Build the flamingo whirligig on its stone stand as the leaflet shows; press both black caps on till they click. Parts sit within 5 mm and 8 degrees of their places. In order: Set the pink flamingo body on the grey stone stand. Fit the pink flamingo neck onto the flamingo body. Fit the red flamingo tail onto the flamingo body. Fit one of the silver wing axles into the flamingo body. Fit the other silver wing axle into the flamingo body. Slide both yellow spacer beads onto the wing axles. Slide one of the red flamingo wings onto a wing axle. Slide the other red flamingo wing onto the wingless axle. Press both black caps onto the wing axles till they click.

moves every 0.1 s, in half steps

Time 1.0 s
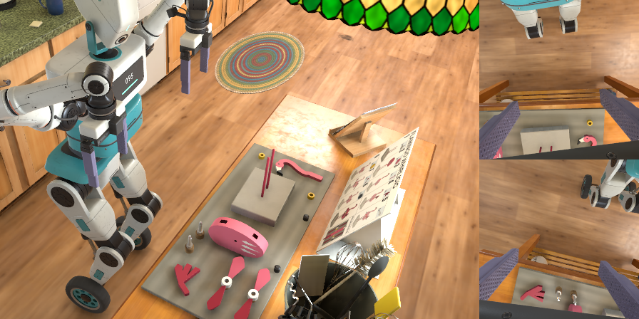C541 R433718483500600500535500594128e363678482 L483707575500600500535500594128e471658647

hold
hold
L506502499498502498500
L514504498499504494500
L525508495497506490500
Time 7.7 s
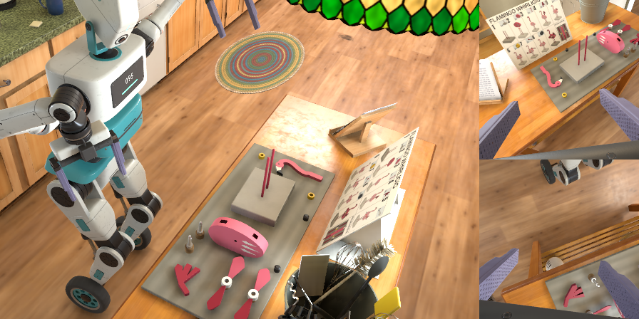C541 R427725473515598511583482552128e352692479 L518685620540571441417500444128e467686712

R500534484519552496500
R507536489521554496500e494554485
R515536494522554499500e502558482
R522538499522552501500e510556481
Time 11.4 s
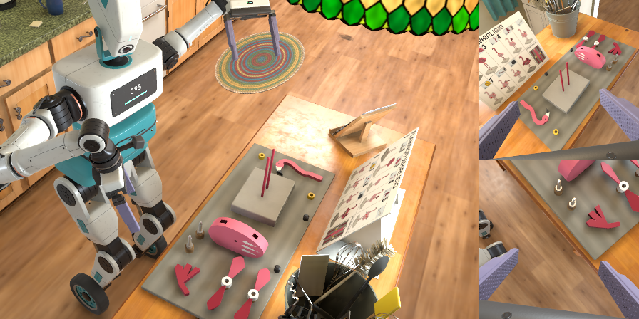C541 R449740467525597506524500403128e364711466 L530685581523571433406500467128e507686680

B516499453
R500500502 B512500467
B506500484
R504500500 L502500504
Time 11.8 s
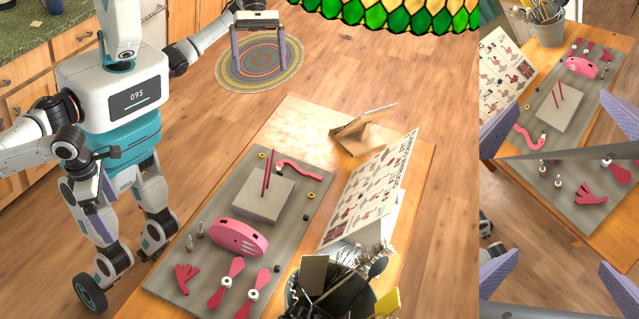C541 R437740458526596503512500401128e354711468 L531685561514571431402500480128e520686665

hold
hold
R500500500
hold
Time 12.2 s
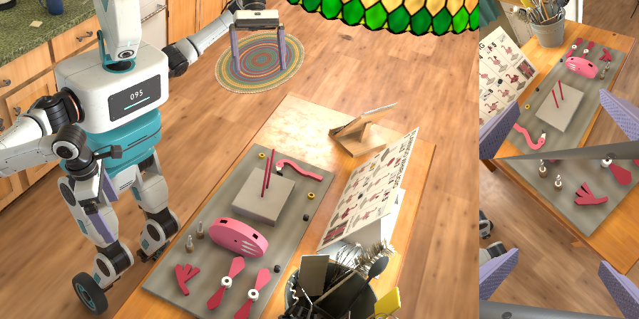C541 R437740458526597503512500401128e355711468 L531685562515571431402500479128e519686666

hold
L499506490
L497514475e512504483
L494528451500496500500
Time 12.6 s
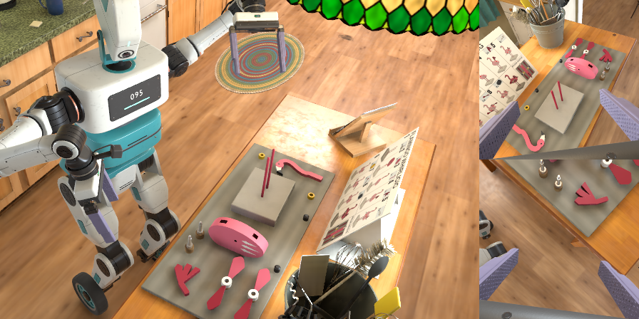C541 R437740459526597503512500401128e355711468 L531686559515571431402500480128e520686664

L494538431500490500500
L492548411500480500500
L492556398500472500460
L490562392498470500460
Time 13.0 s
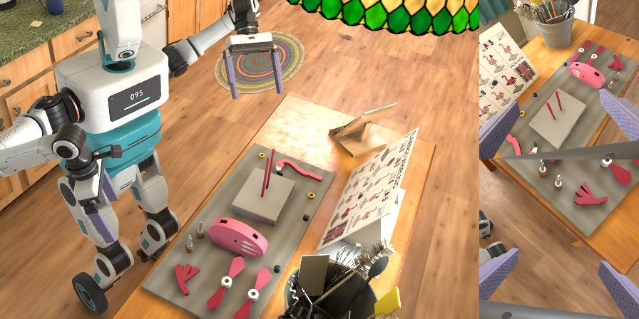C541 R437740458526597503512500401128e355711468 L530697541524571434406500466128e522680653

L490564392498468500460e489446406
L492562392498466498500e478444391
L492562394498466498460e472452378
L492564394498466500470e467466369
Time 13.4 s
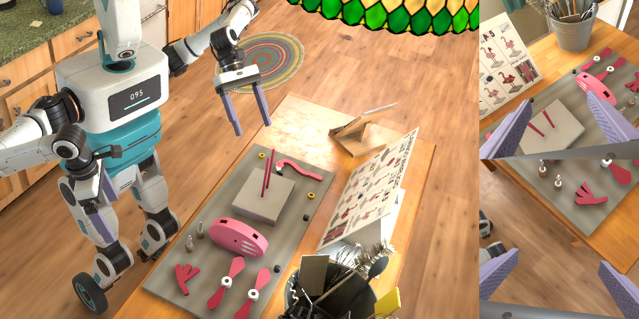C541 R437740458526597503512500401128e355711468 L528711518540571442417500444088e518669630

L492566396498466500500
L492568398498466500500
L491570400498466498500
L493576403500466498500
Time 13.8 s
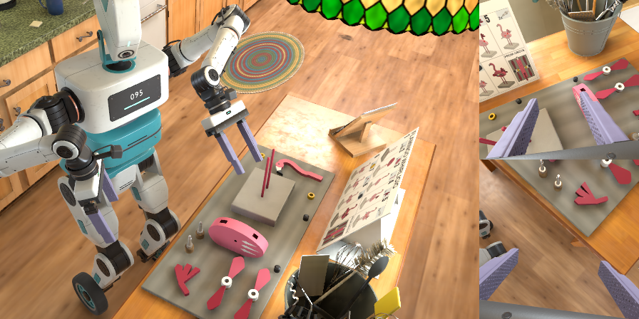C541 R437740458526597503512500401128e355711468 L526726495553571454434500425066e508668599

L492580409498468498500
L493588417498470500500
L494594429498474500500
L496586451498482498500e468574432
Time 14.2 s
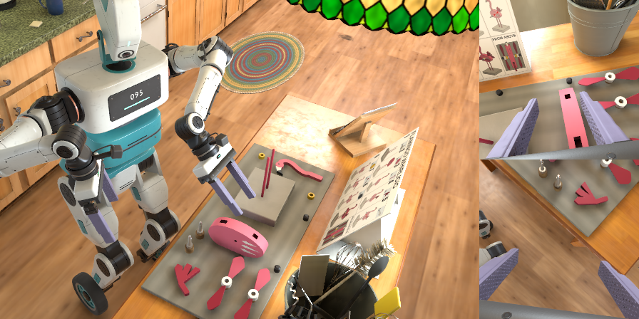C541 R437740458526597503512500401128e355711468 L524745477562572467453501412066e496683572

L499568476498492498500e491558459
L501542490e506534485
L502522498e509518495
L500510500e506508501
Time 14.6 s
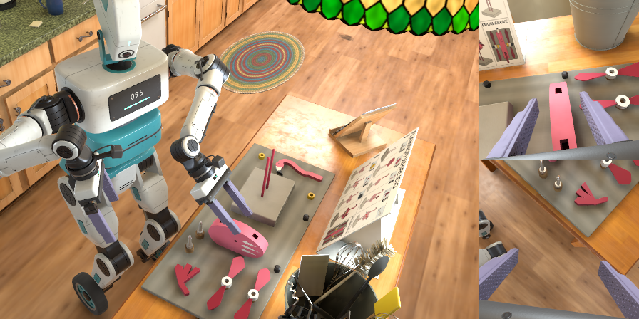C541 R437740458526597503512500401128e355711468 L524755474564571469456500410066e496692566

hold
hold
hold
L502508500
L502518500500498500500
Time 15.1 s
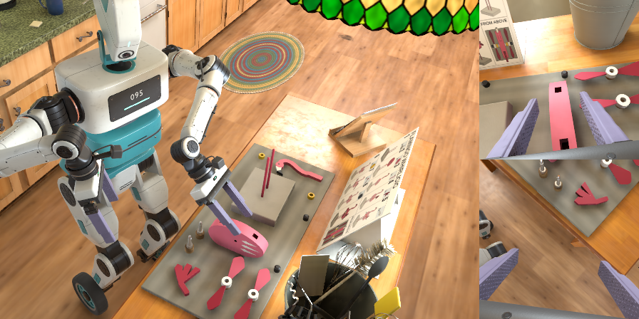C541 R437740458526597503512500401128e355711468 L524756474564571469456500410066e496692566

L502530502
L500538502e511522495
L500540500e517532496
L500538500
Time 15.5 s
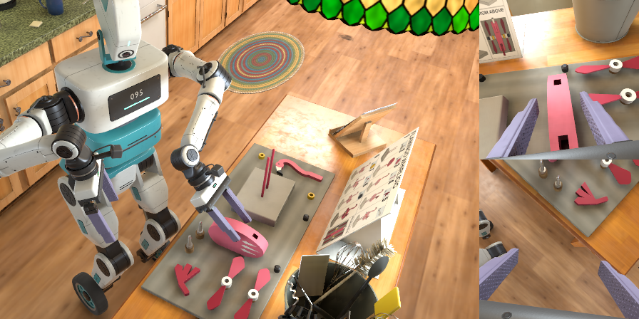C541 R437740458526597503512500401128e355711468 L524764474564571469457500410066e498697565

L502528500
L500516500
L500506500
hold
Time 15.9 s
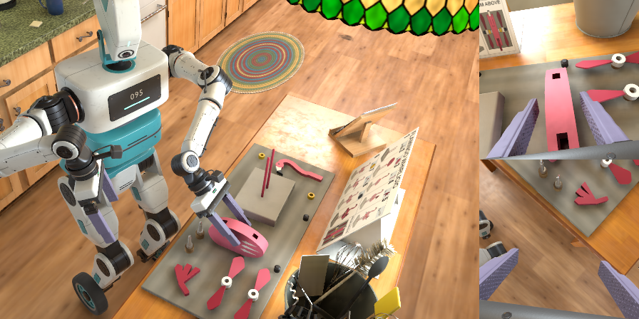C541 R437740458526597503512500401128e355711468 L524768474564571470457500410066e498700565

L500500500500500500460
L498500500500500500460
L500500500500500500460
L500500500
L500500500500500500460
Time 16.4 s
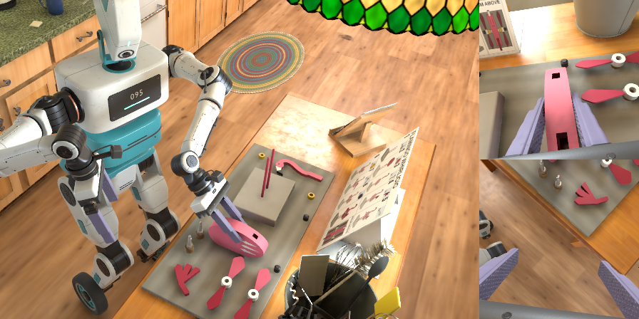C541 R437740458526597503512500401128e355711468 L524768474564571470457500410039e498700565

L500500500500500500461
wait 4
L500494500
L500486500
L500470500
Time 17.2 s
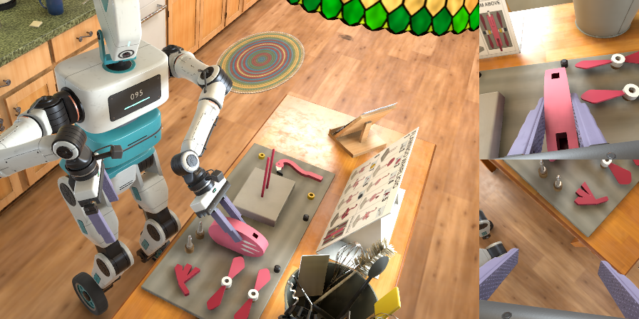C541 R437740458526597503512500401128e355711468 L524768474564571470457500410036e498699565

L502454502498502500500
L503428508498512500500
L508406515500524500500
L515398528502542500500
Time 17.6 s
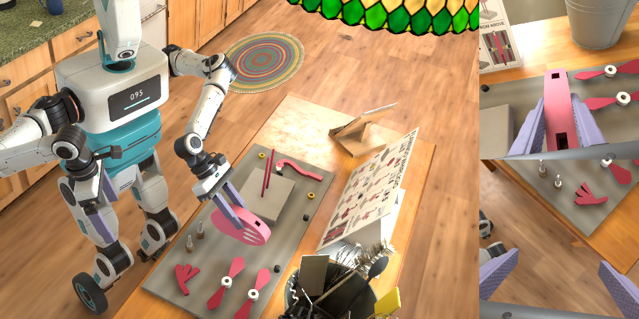C541 R437740458526597503512500401128e355711468 L525753476561570463448500414036e503690572

L518402538502556500500
L519408548500562500500
L520414555500564500500
L521418559500564500500
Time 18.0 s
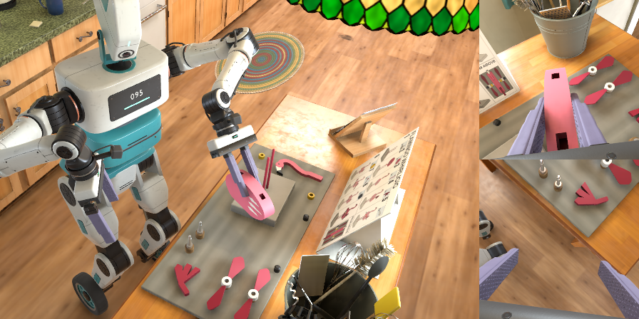C541 R437740458526597503512500401128e355711468 L529733486539570441416500445036e520682598

L523422563500564500500
L525426567502564500500
L526430571502562500500
L528434576500562500500
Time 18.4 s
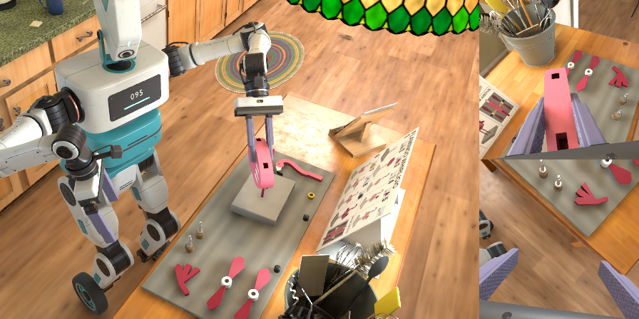C541 R437740458526597503512500401128e355711468 L534716500508571430401501489036e531688620

L529440582500564500500
L532460588500562502500
L532484588500556502500
L523518563500536500500
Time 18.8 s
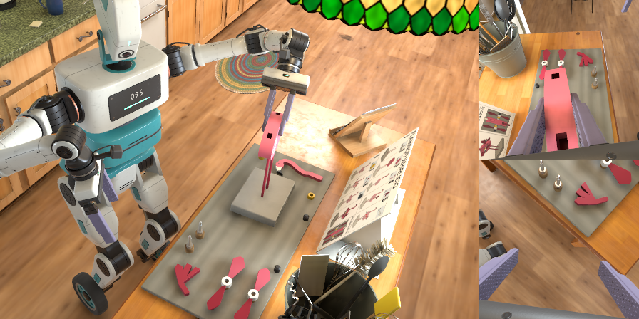C541 R437740458526597503512500401128e355711468 L540708517480571432404501529036e534695626

L511542529500518500500
L501542508
L500524502
L500508502502500500500
